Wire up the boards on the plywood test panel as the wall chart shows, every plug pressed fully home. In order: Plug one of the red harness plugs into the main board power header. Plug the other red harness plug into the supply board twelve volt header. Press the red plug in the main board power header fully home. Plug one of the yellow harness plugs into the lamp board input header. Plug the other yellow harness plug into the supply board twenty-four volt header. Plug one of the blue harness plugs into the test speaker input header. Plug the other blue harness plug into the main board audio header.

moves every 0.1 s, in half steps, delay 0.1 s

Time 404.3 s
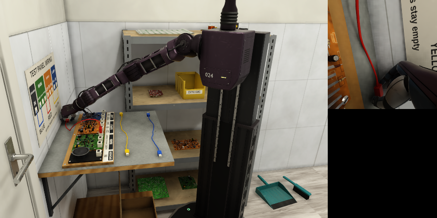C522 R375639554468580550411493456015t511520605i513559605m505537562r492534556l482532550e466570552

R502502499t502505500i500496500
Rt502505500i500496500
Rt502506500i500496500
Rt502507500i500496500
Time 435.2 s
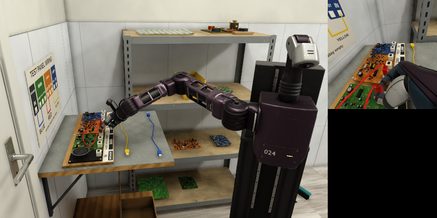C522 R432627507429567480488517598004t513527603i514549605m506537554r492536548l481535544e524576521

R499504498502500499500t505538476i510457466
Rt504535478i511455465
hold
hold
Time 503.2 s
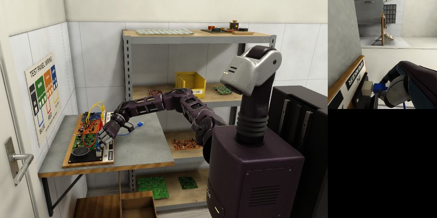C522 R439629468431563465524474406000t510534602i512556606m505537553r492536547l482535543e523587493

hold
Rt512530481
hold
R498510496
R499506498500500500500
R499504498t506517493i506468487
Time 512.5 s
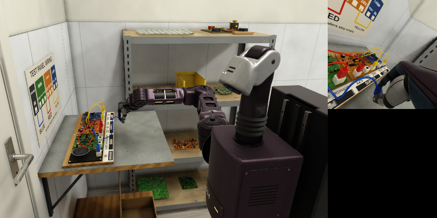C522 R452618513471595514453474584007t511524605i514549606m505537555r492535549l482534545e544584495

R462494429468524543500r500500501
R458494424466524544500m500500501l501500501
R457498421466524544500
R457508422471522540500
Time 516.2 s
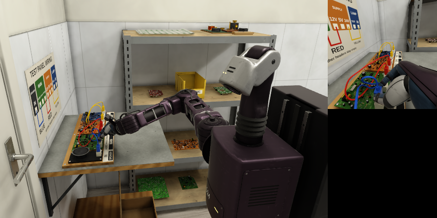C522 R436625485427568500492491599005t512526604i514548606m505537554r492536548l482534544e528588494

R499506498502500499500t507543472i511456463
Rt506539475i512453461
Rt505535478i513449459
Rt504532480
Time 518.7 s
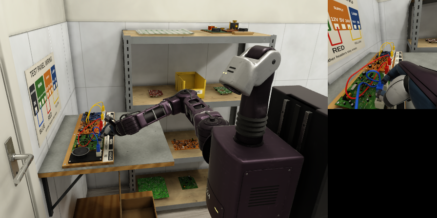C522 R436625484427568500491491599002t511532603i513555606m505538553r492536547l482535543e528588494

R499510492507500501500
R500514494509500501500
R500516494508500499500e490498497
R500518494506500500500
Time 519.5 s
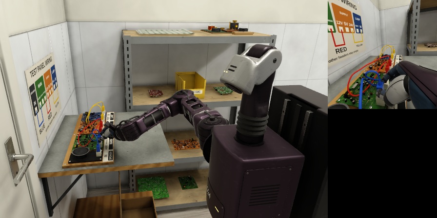C522 R436627482425566506492482598000t511535602i514557606m505538553r492536547l482535543e524588493

R498522496506500498500e493506499
R495522493t507535474i510448465e493504499
Re493504499
Re496504500
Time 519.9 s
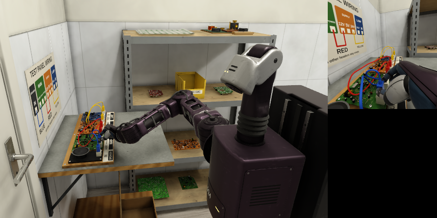C522 R436628481424565508492478597000t514538601i513560606m505538553r492536547l482535543e524589493

Rt503527481i512443461e498504501
Rt502524483i513441460e500502500
Re500500500
R498508496e500500500
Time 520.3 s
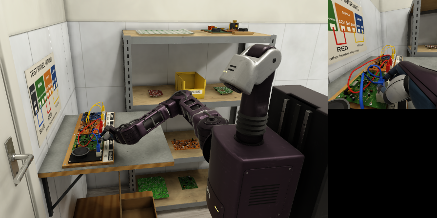C522 R436629482425566508491479597000t516542599i512563606m505538553r492536547l482535543e523589493

R499506498506502500500e500498500
R498506496509500501500t501524484e498500501
R498508494e452418483
Re435384473
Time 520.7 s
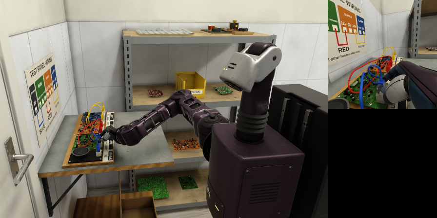C522 R436629482424565509490475596000t516541599i512562606m505538553r492536547l482535543e523588493

Re440390475
Rt500524483i513442460e445402477
Re447400476
Re447400476
Re447400476
Rt499523484i512441459e447400476
hold
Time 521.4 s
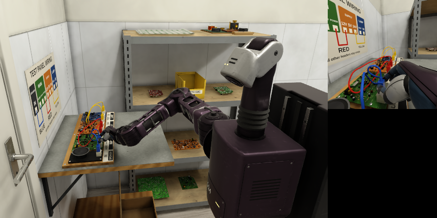C522 R436629482424565509491475596000t516541599i512563606m505538553r492536547l482535543e522586492

hold
R498506496502502499500
R499506498504500498500e495494498
Rt498523485e463436478
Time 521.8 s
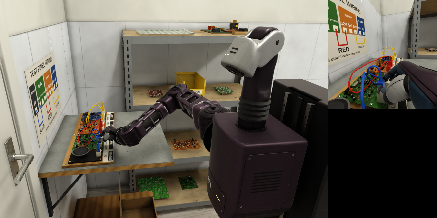C522 R436629481424565510491475596000t515541599i512562606m505538553r492536547l482535543e519581492

Re466440479
Re459428478
R497506499e458426476
Re458428476
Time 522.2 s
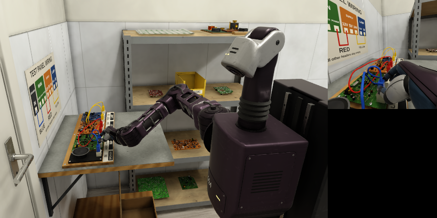C522 R436629481424565510490473596000t514541600i512562606m505538553r492536547l482535543e520582492

Re458428476
Re458428476
Re458428476
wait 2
R496500510488500496500e519510505
R494496518476498495500t498518490i508449473e539518510
R496494517479498496500t499507497i503476495e536524509
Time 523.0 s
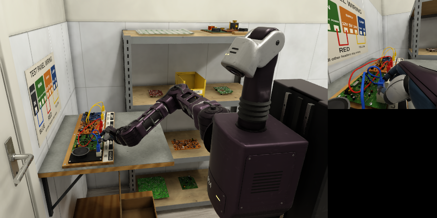C522 R436629482425565508490476597000t514540600i512562606m505538553r492536547l482535543e521582492

R496496512t501501499i500503500e521522504
Rt501503498i499509500e508516503
Rt501503498i500512500e503508501
Rt500491500i500507499m500499504r500500501l501498502
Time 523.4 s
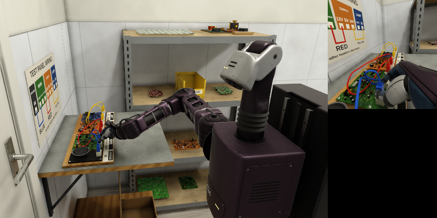C522 R436628483426567501488486598004t513532602i512560606m505538553r492536547l482535543e526587494

R496500502t500486501i500498499m500498506r500498505l500499502
Rt500484502i500495499m500498506r500499504l500498505
Rt500490502m500500505l500499503
Rt499497501m500500504r500500502
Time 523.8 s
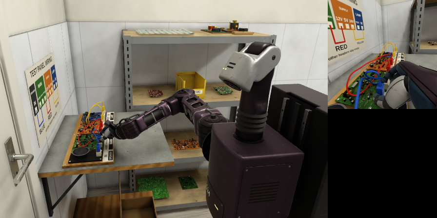C522 R435628484426567501489486598017t513521603i512563606m505536558r492534551l482534545e526587494

Ri500499500l500500501
Rt500502500i500499500m500500502r500500502l500500501
Rr500500502l500500501
R509494501t500494500i500506500l501500501e514514503
R525484503r500500502l501500501
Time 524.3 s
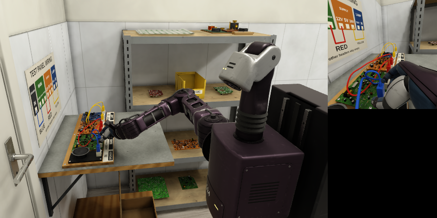C522 R435628484426567501489485598019t513518604i513561605m505536562r492534554l482533548e526587494

R546470507l500500501
R562450509t500497500l500500501
R571440510l500500501
R568432509
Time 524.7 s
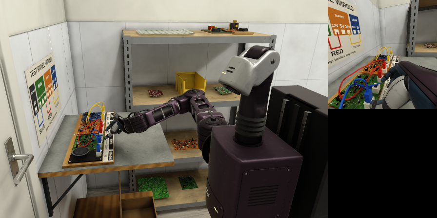C522 R445620485426567502489485598028t512512604i512567605m505536562r492534555l482533549e536588495

R564428508
R562426509
R555434508e568460487
R544448506e555450486
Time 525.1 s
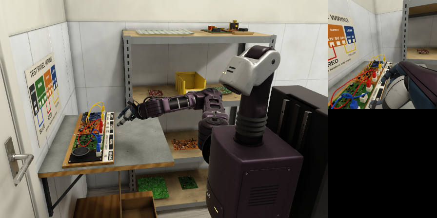C522 R459606488426567501489485598028t512511604i512567605m505536562r492534555l482533550e552586494

R527466502e534462488
Re519482494
hold
R497500499
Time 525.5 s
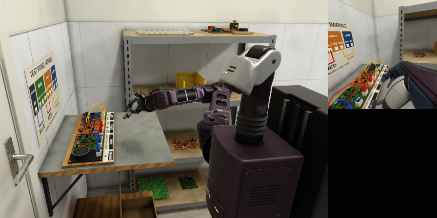C522 R464600489426567501489485598028t512511604i512567605m505536562r492534555l482533550e560579492

hold
hold
hold
hold
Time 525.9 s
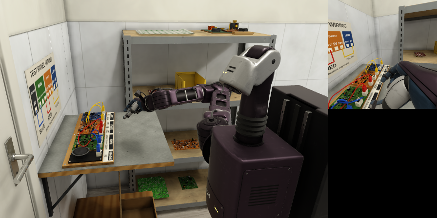C522 R463600489426567501489485598028t512511604i512567605m505536562r492534555l482533550e560579492

hold
hold
hold
hold
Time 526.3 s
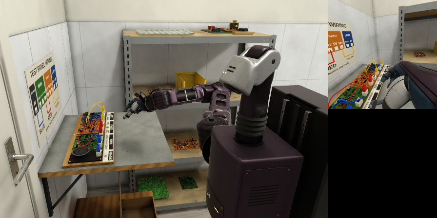C522 R463600489426567501489485598028t512511604i512567605m505536562r492534555l482533550e560579492

done
